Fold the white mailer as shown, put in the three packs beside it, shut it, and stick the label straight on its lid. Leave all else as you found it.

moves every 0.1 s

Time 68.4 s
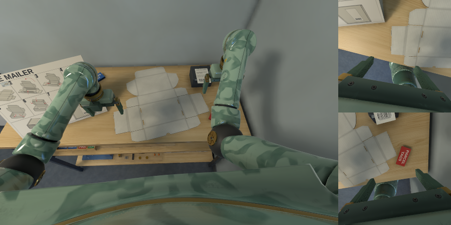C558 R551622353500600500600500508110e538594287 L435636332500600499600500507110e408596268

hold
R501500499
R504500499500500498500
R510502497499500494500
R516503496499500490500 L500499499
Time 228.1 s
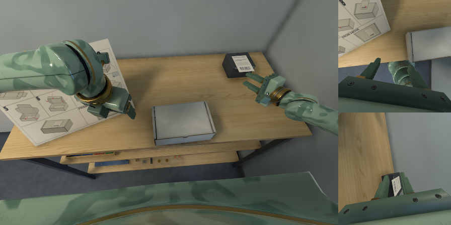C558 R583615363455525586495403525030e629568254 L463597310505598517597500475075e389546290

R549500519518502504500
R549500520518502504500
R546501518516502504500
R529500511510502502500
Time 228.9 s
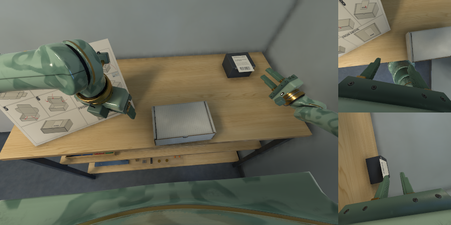C558 R604615371457500590500400500030e624573262 L463597310504598517597500475075e389546291

R495515510500501500500
R490529520
R486532525
R487525524
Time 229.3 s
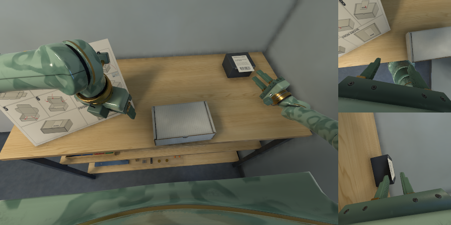C558 R600625378457500590500400500030e615581270 L463597309504598517597500475075e389546290

R489513521
R490504518
R492500518
R492500516
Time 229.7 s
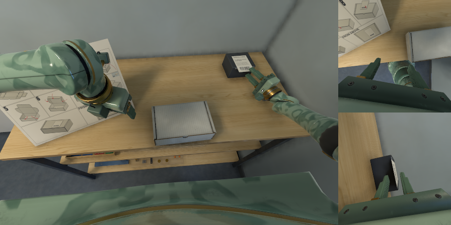C558 R596627387457500590500400500030e605583280 L463596310504598517597500475075e389546291

R495499511
hold
R500500500
R500500499
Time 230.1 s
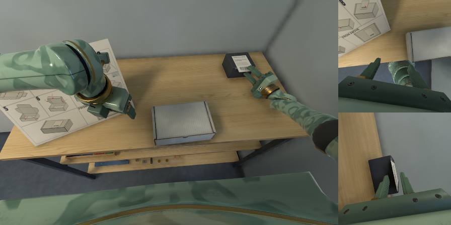C558 R595627389457500590500400500030e602583284 L463596310504598517597500475075e389546291

hold
hold
R500499500500500500470
hold
hold
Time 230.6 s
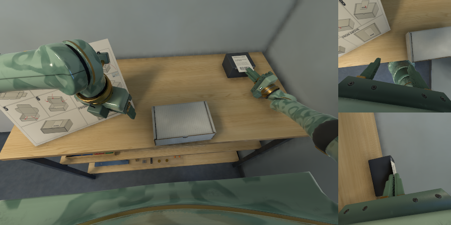C558 R595627389457500590500400500000e602583283 L463597310504598517597500475075e389546290

hold
R500497499499500500500
R500489500498500500500
R500482500497500500500
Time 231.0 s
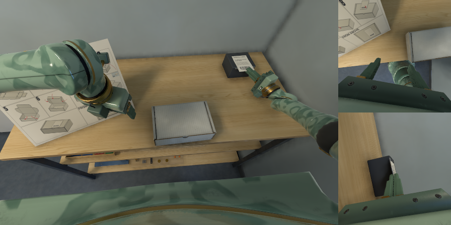C558 R595626389457501590500400501000e605582282 L463597309504598517597500475075e389546290

R500479499497500499500
R500477498
R500471499499500500500
R500473500499500500500
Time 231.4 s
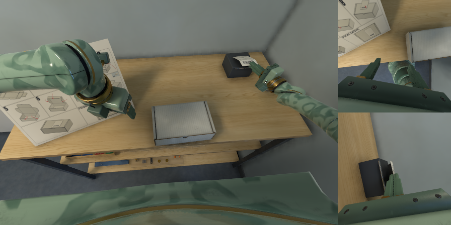C558 R595616389457504590499400505000e614578276 L463597310505598517597500475075e389546290

R500485500e510489498
hold
hold
hold
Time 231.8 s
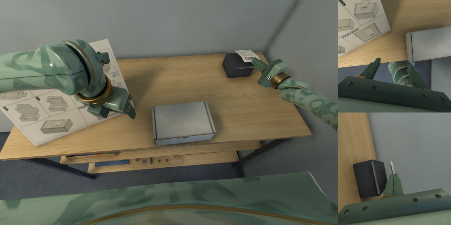C558 R595613389457505590499400505000e616575275 L463597309504598517597500475075e389546290

R484497483 L521502509500500500460
R468494466501499500500 L541505519500500500460
R461494457 L552507524500500500467
R461493458 L552506524e551508526
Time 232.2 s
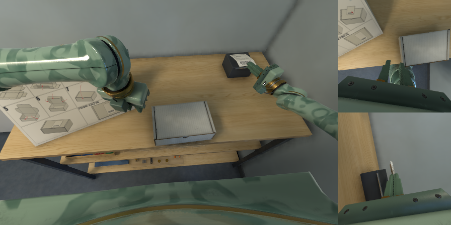C558 R584611378457505590499400505000e620577264 L476599316504599516597500475024e402547299

R458492458501499500500 L552506524e552509521
R458492458502499500500 L551507524500501499500e553508517
R460492458 L552507524e553507513
R461493458 L552507524e553508509
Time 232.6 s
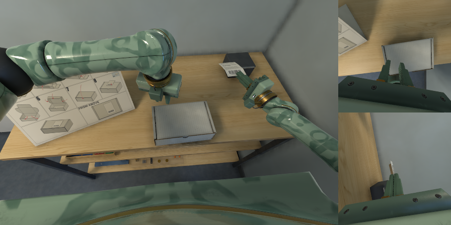C558 R567608361457504590499400504000e616587246 L497602326504599516597500474024e424550306

R461495458501499501500 L552506524e554507505
R461498458502499501500 L548506522e552506501
R461501459 L531503514e533504499
R461503459
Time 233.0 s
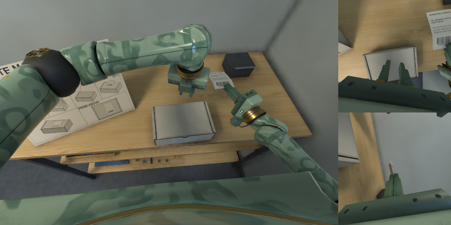C558 R551607344456502590500400502000e604597228 L515604334504599516596500474024e443552307

R459505458
R459505458501499500500 L499500500
R460505459
R461505459501499500500
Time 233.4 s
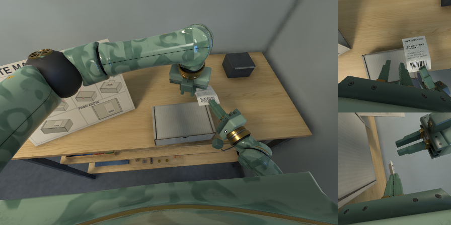C558 R535609327456502590500400502000e590601212 L516604334505598517596500474024e444553307

R460505458
R463505461501499500500
R476503476
R491501491
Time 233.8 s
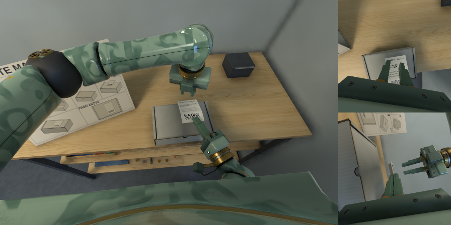C558 R521611313456501590499400500000e579598200 L516604334505598517596500474024e444553307

hold
hold
hold
hold
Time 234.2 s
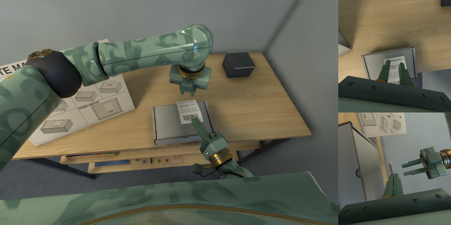C558 R520611312455500589500400500000e579598200 L516604334505598517596500474024e444553307

R500501500
hold
hold
hold
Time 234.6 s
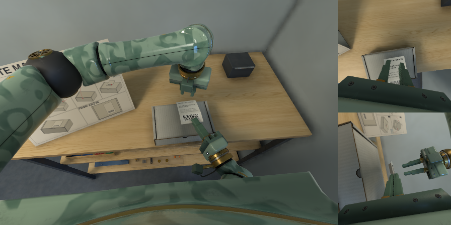C558 R520611312455500589500400500000e579598200 L516604334505598517596500474024e444553307

R499517501 L500517499
R498533502499501500500 L500536498
R499534501495501500500 L501546497
R499523500492500499500 L501543498
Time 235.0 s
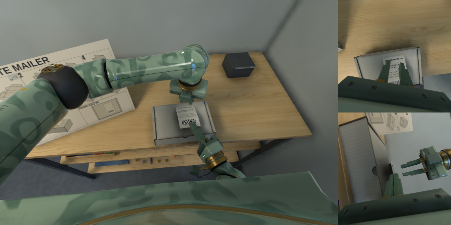C558 R520622313456504590500400505000e578600202 L516619333505599517596500474024e444560305

R500512499493500499500 L500536497
L500527497
R500500499 L500518498500500500500
L500512498
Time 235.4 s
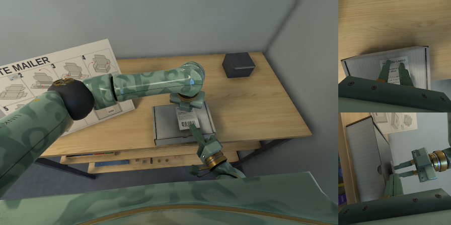C558 R520624313456509589499400509000e577600202 L516629333505599517596500473024e445567302

L500506499
hold
hold
R500496500497500499514
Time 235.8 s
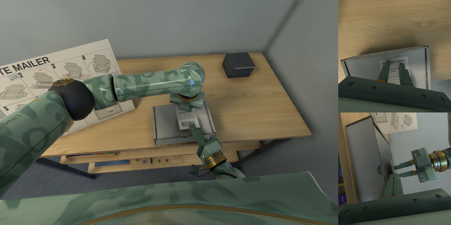C558 R520624313456509589499400510000e577600202 L516629333504598517596500473024e445567302

R500493500493500499500
R500494500
R501497499
R504497492
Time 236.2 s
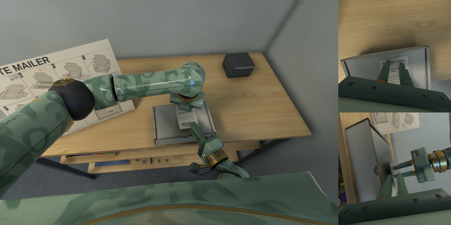C558 R520622312456514589498401515014e576599200 L516629333504598517596501473024e446567302

R508495484
R513492475
R516489470500500500540
R517484466500500500540
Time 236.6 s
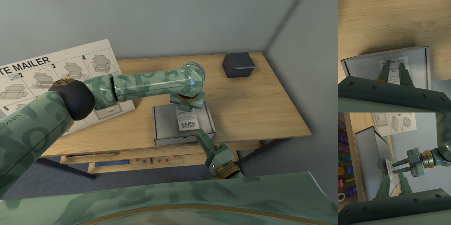C558 R526619302456515589498401516041e581592192 L516629333504598517596501473024e446567302

R518481465500500500534
R519479464
R518480466e524459479
R511487479e517473489
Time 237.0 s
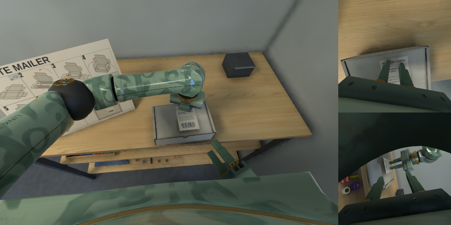C558 R533610287456515588498401516060e590575181 L516629333504598517596501473024e446567302

R504495493e507490497
Re501499499
hold
hold
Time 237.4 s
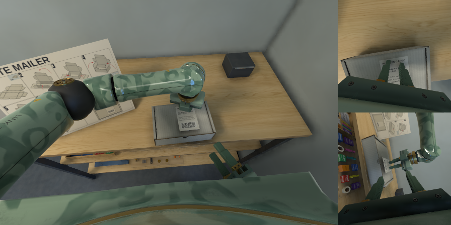C558 R533610286456515589498401516060e591573180 L516629333504598517596501473024e445567302

hold
hold
hold
R501500501
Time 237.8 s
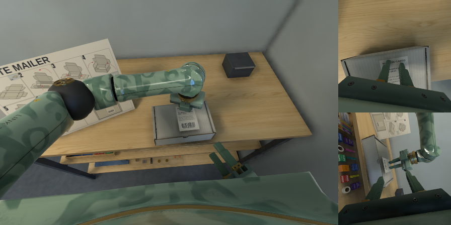C558 R533610286456515589498401516060e591573180 L516629333504598517596501473024e445567302

hold
hold
hold
L501499492
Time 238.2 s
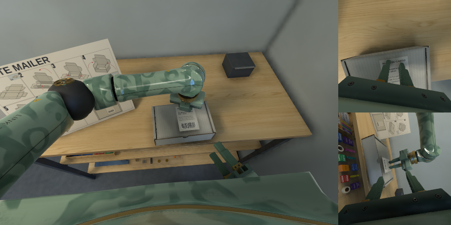C558 R533610286456515589498401516060e592573180 L516629333504598517596501473024e445567302

L502494484
L503494479
L502498479
L501505484
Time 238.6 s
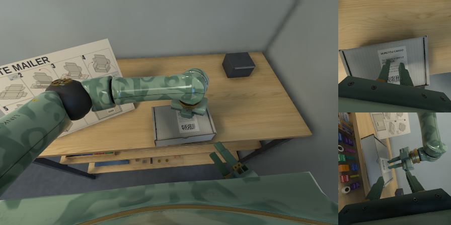C558 R533610286456515589498401516060e592573180 L517628324505598517596500473024e444567302

L501509492
L501507497
hold
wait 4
R500500500
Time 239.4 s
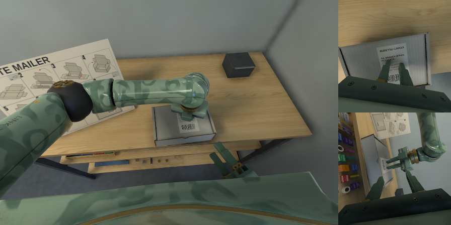C558 R533610286456515589498401516060e592573180 L517629323504598517596501473024e444568302

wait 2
L501503498
L501497491
L502493483
L503494479
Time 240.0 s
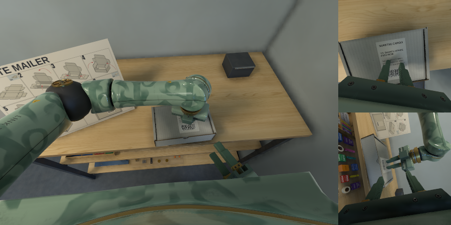C558 R533610286456515589498401516060e591573180 L518627319505598517596500473024e444568302

L503500479
L502506485
L501509493
L500507497
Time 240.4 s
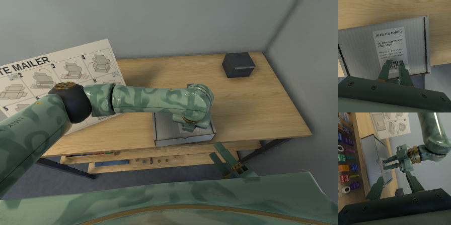C558 R533610286456515589498401516060e592573180 L518629314505598517596500474024e444569301

L500504499
hold
hold
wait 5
L500500499500500499540
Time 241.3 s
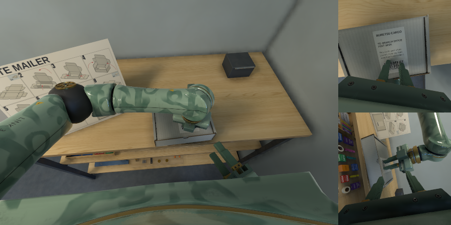C558 R533610286456515589498401516060e592573180 L518629314504598517596501473024e444569301

L500483499500500499540
L500464499500500500540
L500451497499500500517
L501449494
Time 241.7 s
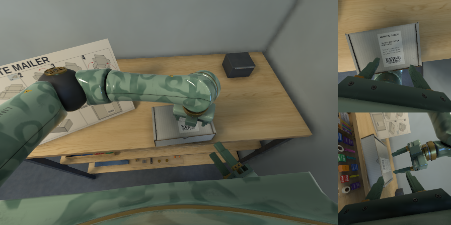C558 R533610286456515589498401516060e592573180 L518614313505598517596500473080e444561305

L501450494
L501453494e503467508
L500470496
L500488498
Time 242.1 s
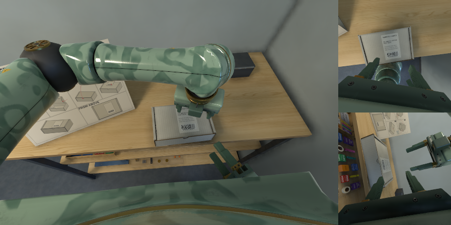C558 R533610286456515589498401516060e591573180 L519599311505599517596500474080e444549308

hold
hold
hold
hold
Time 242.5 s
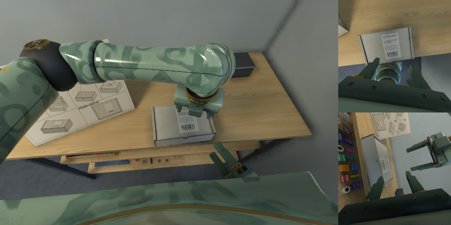C558 R533610286456515589498401516060e591573180 L519599311505599516596500474080e444549308

hold
hold
hold
hold
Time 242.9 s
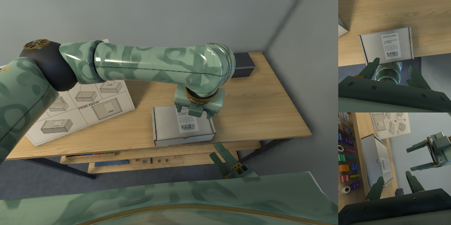C558 R533610286456515589498401516060e591573180 L519599311505599516596500474080e445549308

done
